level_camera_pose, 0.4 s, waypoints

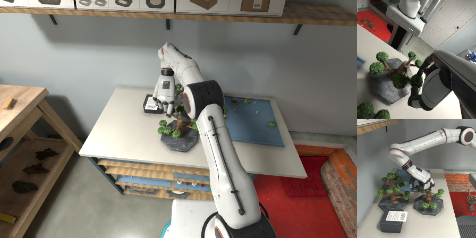R -41 630 593, 0 100 0, -13 0 -99, 22, tips 23 37 155, 24 96 156, 9 64 89, -14 61 79, -31 59 72. Base. Camera 786, 0 76 65, 100 0 0
R490657398500600500487500401022t500500500i500500500m500500500r500500500l500500500 B500500500

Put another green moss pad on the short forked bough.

R490660398500600500487500401007t501507498i501494498l501499501
